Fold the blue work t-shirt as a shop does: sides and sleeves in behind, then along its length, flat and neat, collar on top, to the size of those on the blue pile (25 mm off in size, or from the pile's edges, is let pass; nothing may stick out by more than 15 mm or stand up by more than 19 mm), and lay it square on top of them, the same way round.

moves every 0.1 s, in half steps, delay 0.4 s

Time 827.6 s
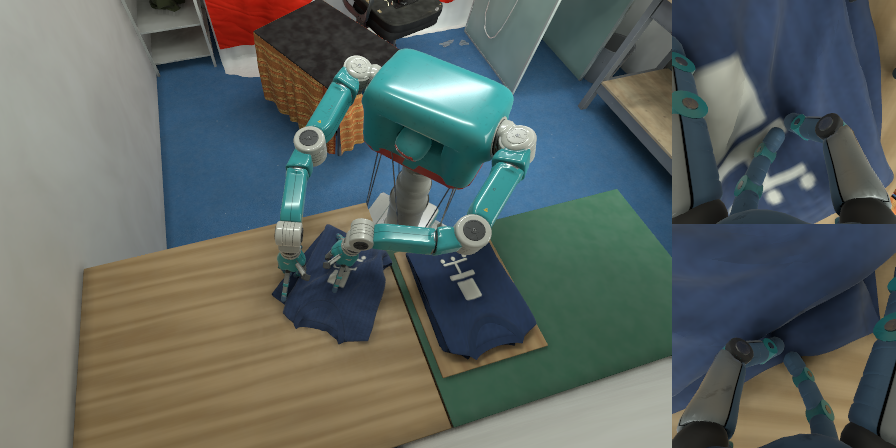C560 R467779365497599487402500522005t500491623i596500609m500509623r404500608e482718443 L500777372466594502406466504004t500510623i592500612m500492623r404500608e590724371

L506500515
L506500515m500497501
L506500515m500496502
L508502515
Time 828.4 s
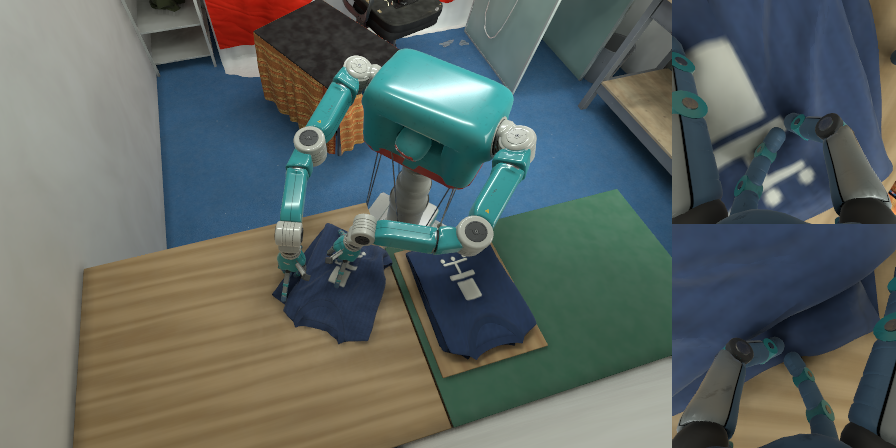C560 R467779365497599487402500522005t500491623i596500609m500509623r404500608e482718443 L502777377466594502406466504004t500510623i592500612m500492622r404500608e592725370

Rm500501501 L506502513
L505502509
L505502505m500492504
Lm500491504
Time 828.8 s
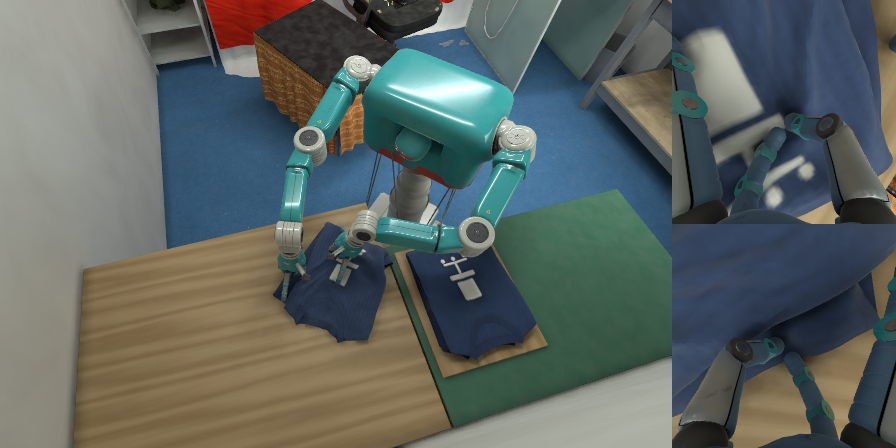C560 R467779365497599487402500522005t500491623i596500609m500509623r404500608e482718443 L503778380466594502406466504003t500510623i592500612m500493622r404500608e593725369

hold
Lm500490504
hold
Lm500489505
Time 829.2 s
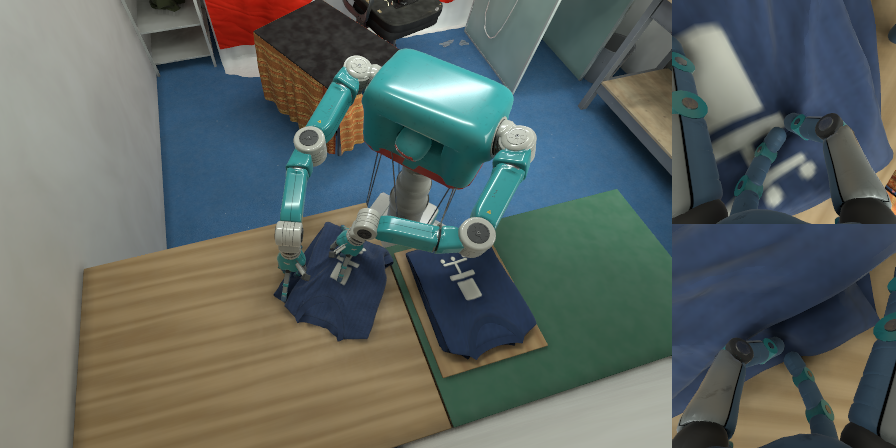C560 R467779365497599487402500522005t500491623i596500609m500510623r404500608e482718443 L504778381466594502406465504004t500510623i592500612m500492622r404500608e594725369

Lm500489505
Rm500501500 Lm500488505
hold
Lm500488505
Rt500496503 Li502500498m500487505
hold
Li504500496m500486505
R500504500t500496502 L502502502
Lm500486505
R500502502
Lm500487505
R500504502 Lm500487506
Rt500496501m500499500
hold
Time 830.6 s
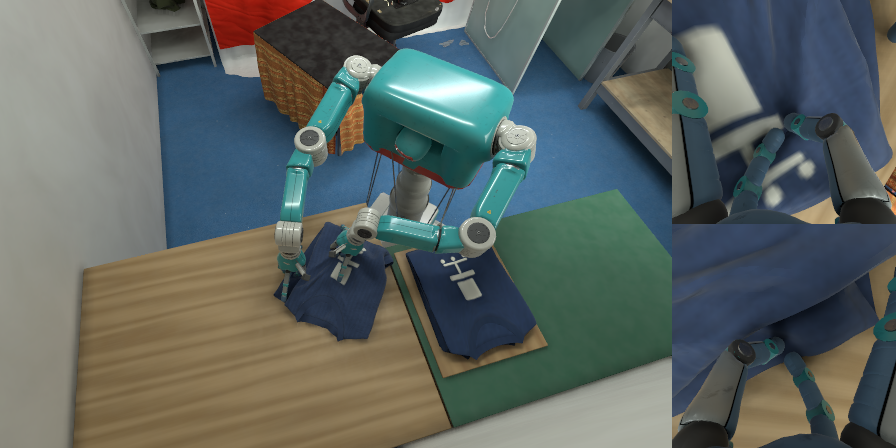C560 R467779365497599487402500522005t500491624i596500609m500510623r404500608e482718443 L504778381465594502406465504005t500510623i592500612m500491623r404500608e594725369

Lm500486505
hold
hold
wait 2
Rm500501500
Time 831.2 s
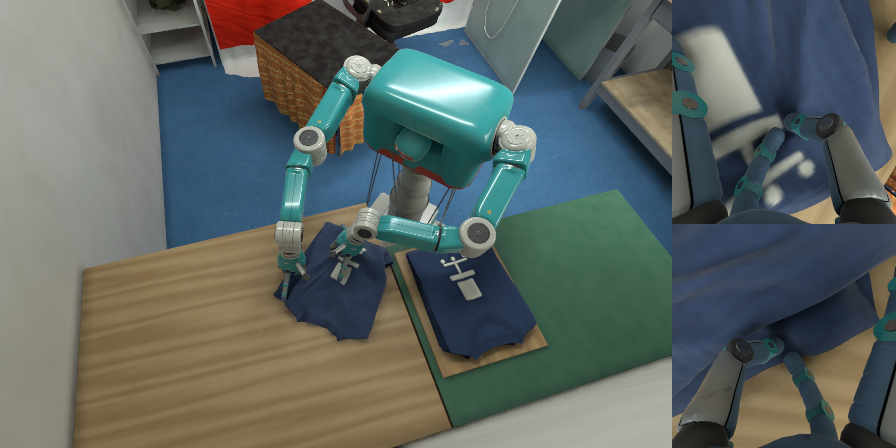C560 R467779365497599487402500522005t500490623i596500609m500509623r404500608e482718443 L504777381465594502406465504005t500510623i592500612m500491623r404500608e594725369

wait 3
Lm500485505
hold
hold
Rt500497501
Rm500500501
hold
L502504502
L503502504
L505502505
L505502507
L508504511
R500504500 L508504515
Rm500501500 L511504517m500487504
R502502502 L511504519
L509504519i502500498m500488504
